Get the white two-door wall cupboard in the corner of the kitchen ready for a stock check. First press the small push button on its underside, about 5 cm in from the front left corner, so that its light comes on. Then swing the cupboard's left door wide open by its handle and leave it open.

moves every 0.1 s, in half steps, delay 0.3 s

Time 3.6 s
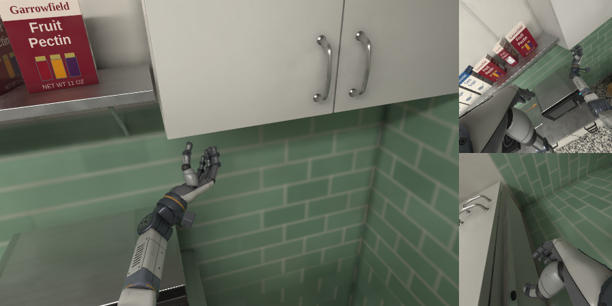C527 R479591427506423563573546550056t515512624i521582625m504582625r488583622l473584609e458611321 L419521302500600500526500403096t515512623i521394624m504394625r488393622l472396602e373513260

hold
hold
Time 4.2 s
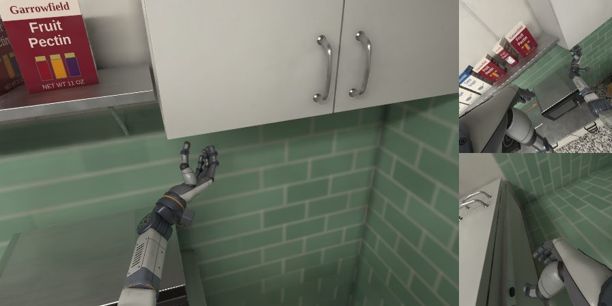C527 R479591428505423564573546550056t515512624i521582625m504582625r488583622l473584609e459611321 L419521302500600500526500403096t515512623i521394624m504394625r488393622l472396602e373513260

R504490499
R504488499
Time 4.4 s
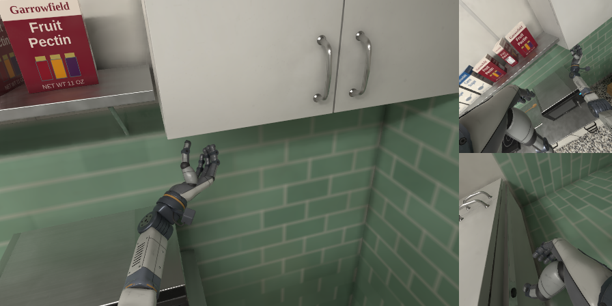C527 R479590427505423564574546550056t515512624i521582625m504582625r488583622l473584609e459612321 L419521302500600500526500403096t515512623i521394624m504394625r488393622l472396602e373513260

R502490501
R500488500
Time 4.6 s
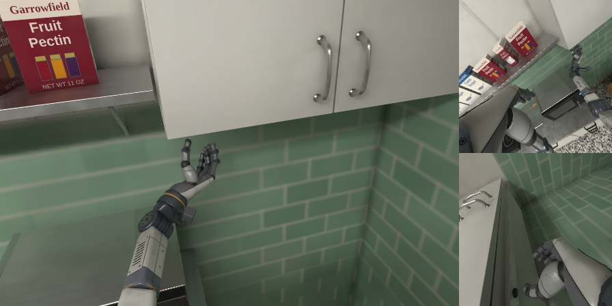C527 R480589428505423564573546550056t515512624i521582625m504582625r488583622l473584609e458612321 L419521302500600500526500403096t515512623i521394624m504394625r488393622l472396602e373513260

R500488500
R500488500
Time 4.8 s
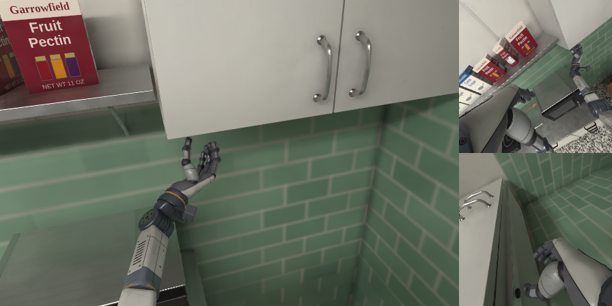C527 R480588427505423564574546550056t515512624i521582625m504582625r488583622l473584609e458612320 L419521302500600500526500403096t515512623i521394624m504394625r488393622l472396602e373513260

R500488500
R500490500
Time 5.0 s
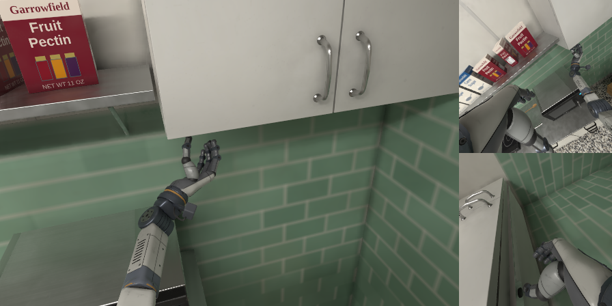C527 R480586427505423564574546550056t515512624i521582625m504582625r488583622l473584609e458612321 L419521302500600500526500403096t515512623i521394624m504394625r488393622l472396602e373513260

R500488500
R500484500
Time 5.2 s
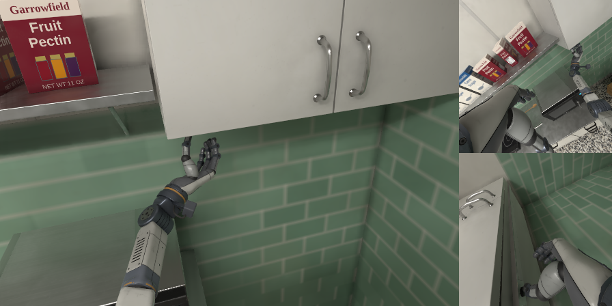C527 R480585428505423564573546550055t515512624i521582625m504582625r488583622l473584609e458612320 L419521302500600500526500403096t515512623i521394624m504394625r488393622l472396602e373513260

R500502500t502498501
Rt503496501
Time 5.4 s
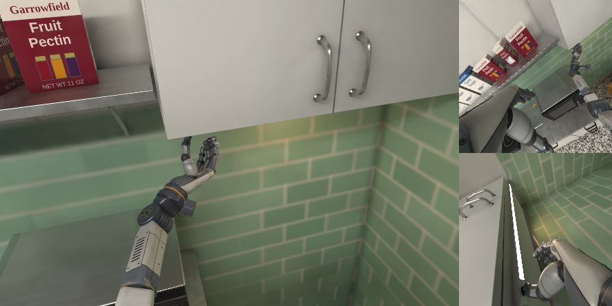C527 R480585428505423564573546550054t514513624i521582625m504582625r488583622l473584609e457612320 L419521302500600500526500403096t515512623i521394624m504394625r488393622l472396602e373513260

Rt504495501
hold
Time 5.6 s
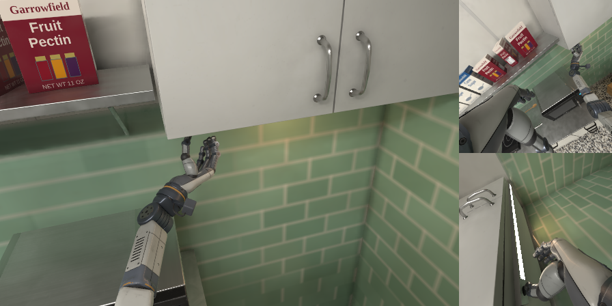C527 R480584427504423564573546550053t512515624i521582625m504582625r488583622l473584609e457612320 L419521302500600500526500403096t515512623i521394624m504394625r488393622l472396602e373513260

Rt503496500
hold
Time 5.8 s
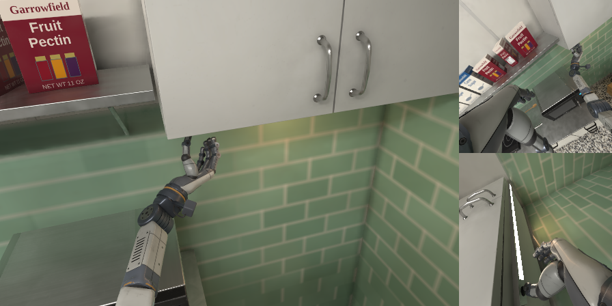C527 R480585428504423564574546550054t514513624i521582625m504582625r488583622l473584609e458612320 L419521302500600500526500403096t515512623i521394624m504394625r488393622l472396602e373513260

R514502495501500496500
R539510486501500488500
R571512474501498480500
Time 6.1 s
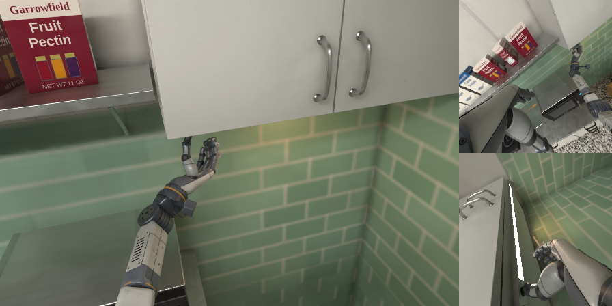C527 R480585428505423564574546550055t515512625i521582625m504582625r488583622l473584609e457612320 L419522302500600500526500403096t515512623i521394624m504394625r488393622l472396602e373513260

R595508463497498472500t500501500
R605496456494498469500t499502500
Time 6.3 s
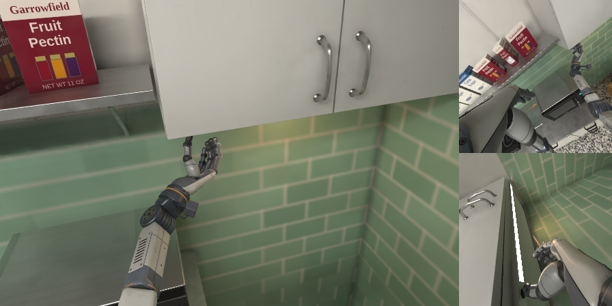C527 R482585427503423564575544550057t516510624i521582625m504582625r488583622l473584609e458612320 L418521302500600500526500403096t515512623i521394624m504394625r488393622l472396602e373513260

R606488452492500469500
R602476453489500470500t499501500
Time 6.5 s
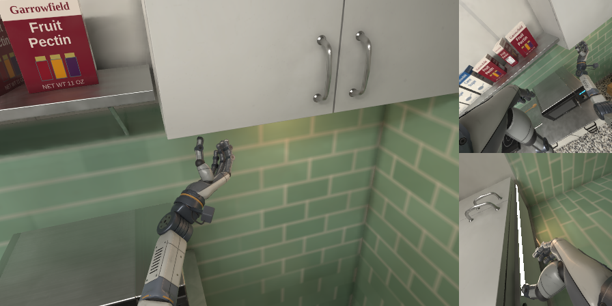C527 R491586423495423564578537551058t517509624i521582625m504582625r488583622l473584609e464617318 L418521302500600500526500403096t515512623i521394624m504394625r488393622l472396602e373513260

R603464455487502470500
R598454458485504471500
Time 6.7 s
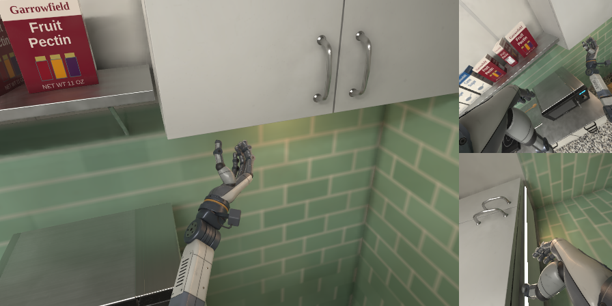C527 R502586419486426566582529550057t516510624i521582625m504582625r488583622l473584609e472623313 L419521302500600500526500403096t515512623i521394624m504394625r488393622l472396602e373513260

R597446462483506473500
R592436467480508474500
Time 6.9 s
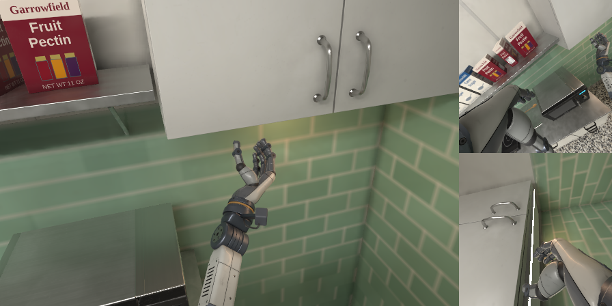C527 R513582413478431569585522549056t516511624i521582625m504582625r488583622l473584609e481626309 L419521302500600500526500403096t515512623i521394624m504394625r488393622l472396602e373513260

R587428469478512475500
R579426476475516479500e535462518
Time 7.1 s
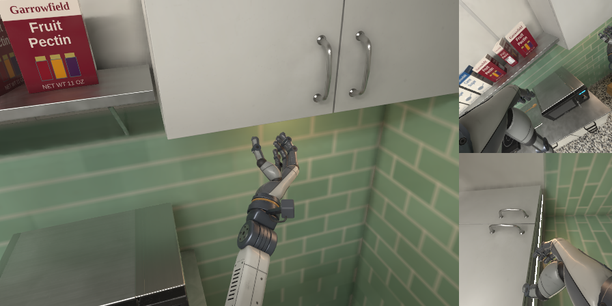C527 R523577409472438573587515546056t516511624i521582625m504582625r488583622l473584609e490626305 L419521302500600500526500403096t515512623i521394624m504394625r488393622l472396602e373513260

R568428485476518481500e526454526
R557434495479518484500
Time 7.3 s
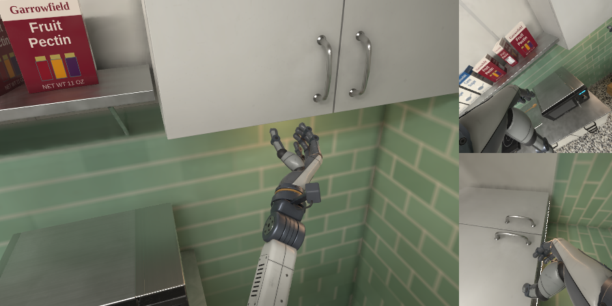C527 R533570406469447579590510542056t515511624i521582625m504582625r488583622l473584609e497624304 L419521302500600500526500403096t515512623i521394624m504394625r488393622l472396602e373513260

R541450503482516489500
R523466506488512493500
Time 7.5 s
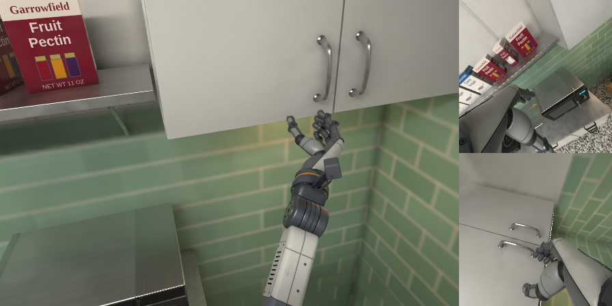C527 R541563403470457586593507535056t515511624i521582625m504582625r488583622l473585609e501620305 L419522302500600500526500403096t515512623i521394624m504394625r488393622l472396602e373513260

R507484504
R501496502500502500500
